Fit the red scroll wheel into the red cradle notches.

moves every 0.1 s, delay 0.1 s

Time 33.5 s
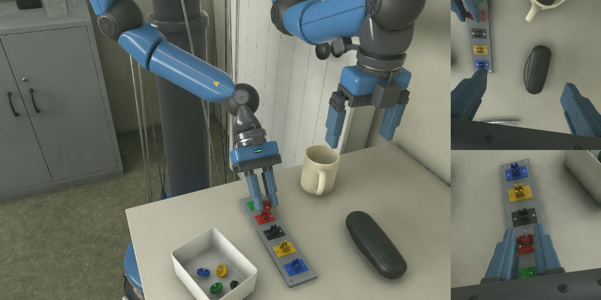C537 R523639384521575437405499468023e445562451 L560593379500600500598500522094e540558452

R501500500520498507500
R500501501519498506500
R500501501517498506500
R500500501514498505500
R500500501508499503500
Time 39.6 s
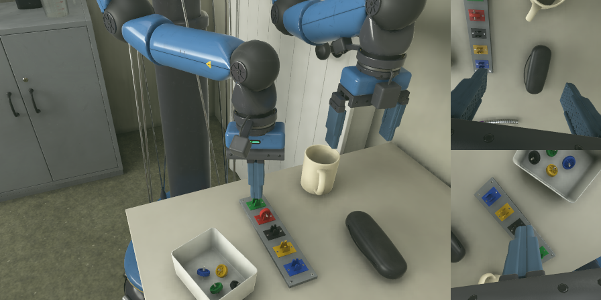C537 R515614366505599487402508519000e455554431 L560593379500600500598500522094e540558452

R486490465506528500500
R487491467506527500500
R489492469505524501500
R491493476504519501500
R494495485502512501500
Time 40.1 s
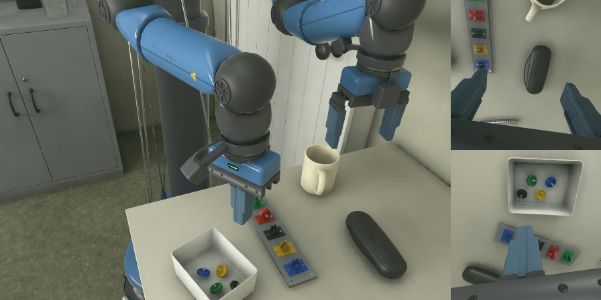C537 R508609348501600497425502566000e460544413 L560593379500600500598500522094e540558452

R498497494501506501500
R499499499
R500499500
hold
hold
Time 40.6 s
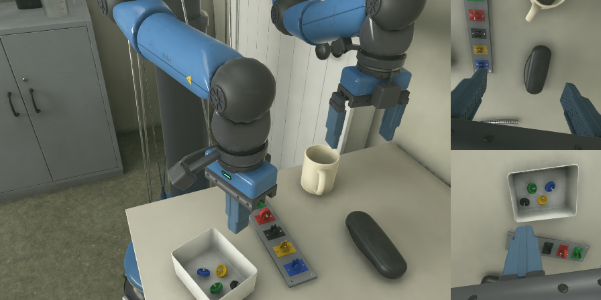C537 R506608343500600500433500574000e461540409 L560593379500600500598500522094e540558452

hold
hold
hold
R500504501e499505501 L500504500e500504500
R500511501e499512501 L500511500e500511500
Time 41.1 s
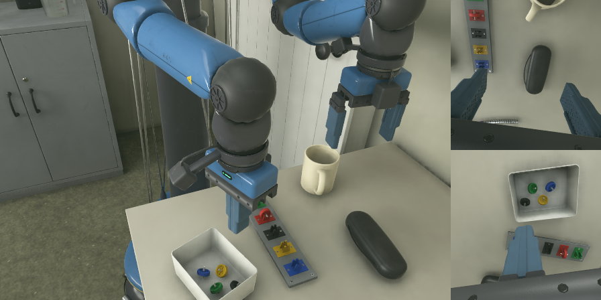C537 R506608343500600500433500574000e461540409 L560593379500600500598500522094e540558452

R500519500e499518500 L500518500e500518500
R500524499e500521500 L500524500e500521501
R500527499e500521500 L500527500e499522502
R500523500e500521500 L500523500e500521501
R500520500e499521501 L500520501e500521500
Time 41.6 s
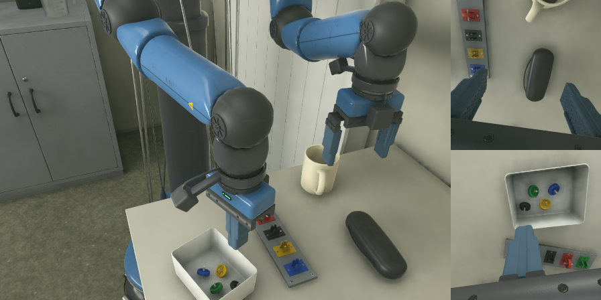C537 R506619343500600500433500574000e461549409 L560604379500600500598500522094e540568453

R500520501e499522501 L500520501e500521500
R500520501e499522501 L500520501e500521500
R500520500e499522501 L500520500e500521500
R500516500e499522501 L500516500e500520499
R500509500e499517501 L500509500e500515498
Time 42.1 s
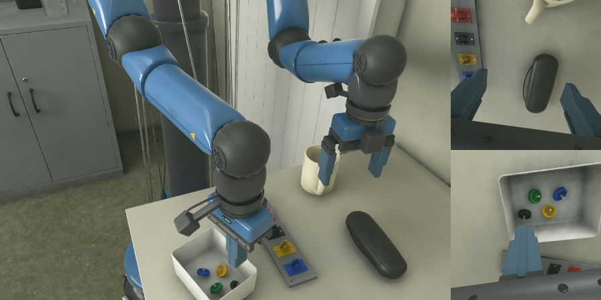C537 R506631343500600500433500574000e461561409 L560615379500600500598500522094e540580453

Re499507501
hold
hold
hold
hold
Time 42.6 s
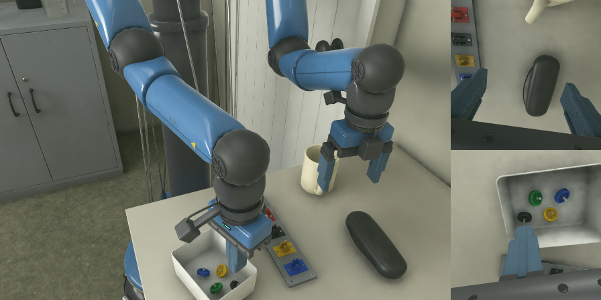C537 R506633344500600500433500574000e461565409 L560617379500600500598500522094e540584452

R500506500
R500512500500501500500
R500518500500502500500
R501522500500502500500
R501519500
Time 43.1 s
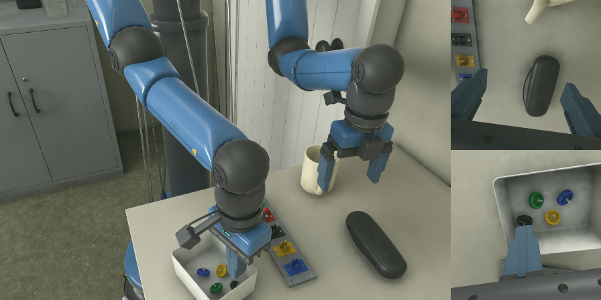C537 R506638343500600500434500575000e462564408 L560618379500600500598500522094e540584452

R501512500499501499500
R500507500
R499504500
R500501500500500500500
hold
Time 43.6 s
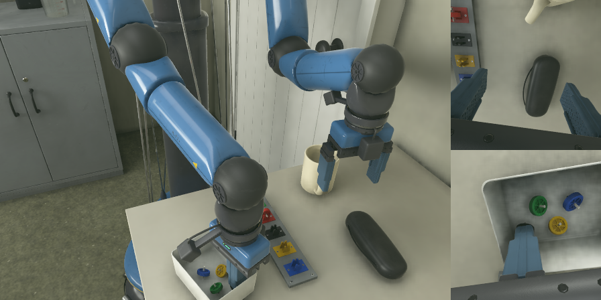C537 R507644343500600499435501576000e463562406 L560618379500600500598500522094e540584452

R500500500
hold
hold
hold
R500501501
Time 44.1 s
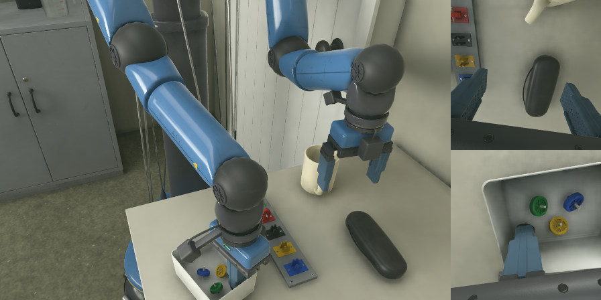C537 R507645343500600499435501576000e463562406 L560618379500600500598500522094e540584452

R499501502
hold
R498501503
R498501503
hold
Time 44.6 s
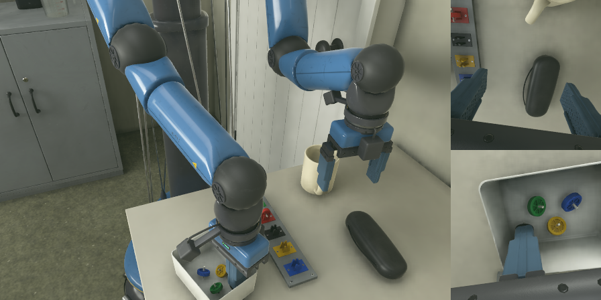C537 R506645344500600499435501576000e462563407 L560618379500600500598500522094e540584452

hold
hold
hold
R499501501
R497501502
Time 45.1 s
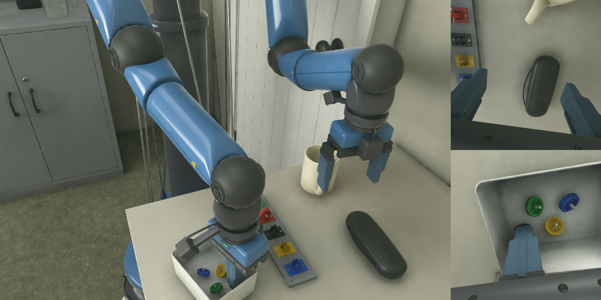C537 R506645344500600499435501576000e462564408 L560617379500600500598500522094e540584452

R497501503
R497501502
R498500501
hold
R500498500
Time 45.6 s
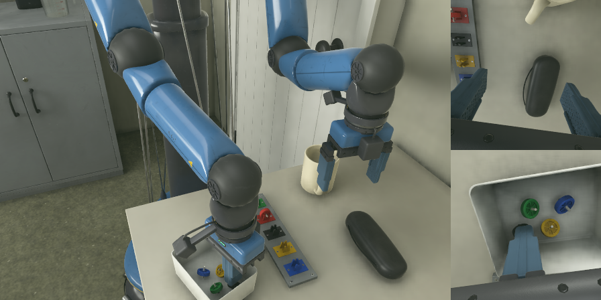C537 R505645345500600499435501576000e461565409 L560617379500600500598500522094e540584452

R500495500
R500489500
R500482500
R500472500
R500465501
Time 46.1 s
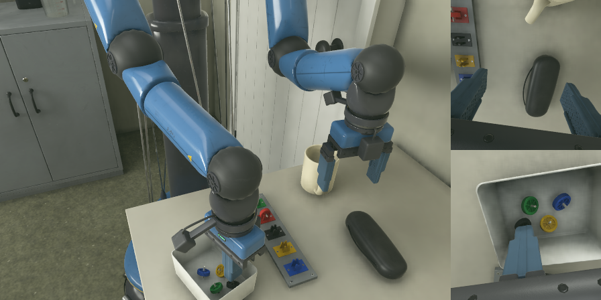C537 R505640345500600499435501576000e460567410 L560618379500600500598500522094e540584452

R500469501501500501500
R500479500
R500489500
hold
hold
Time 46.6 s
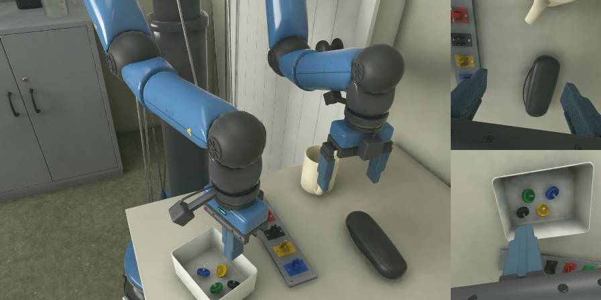C537 R505626345500600500435500576000e460567411 L560618379500600500598500522094e540584452

hold
R497504499500496500500
R494509497500490500500
R490515496500484500500
R487520495500479499500
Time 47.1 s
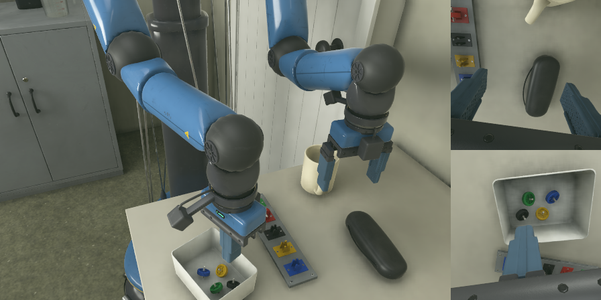C537 R503628345499600500430499571000e459567411 L560618379500600500598500522094e540584452

R486525496500479499500
R488527497499482500500
R493523498499489500500
R498517499 L500500500
R500510500
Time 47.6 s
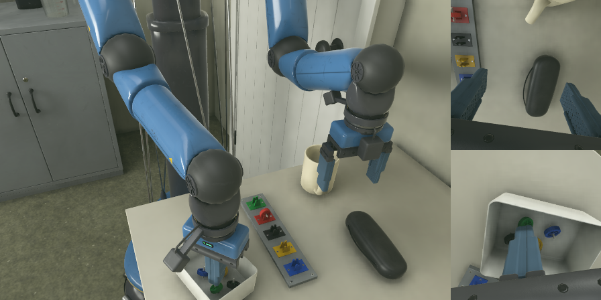C537 R497641343500600500411500545000e456568410 L560618379500600500598500522094e540584452

R500506500
hold
R500501500
R499501499
R498501498
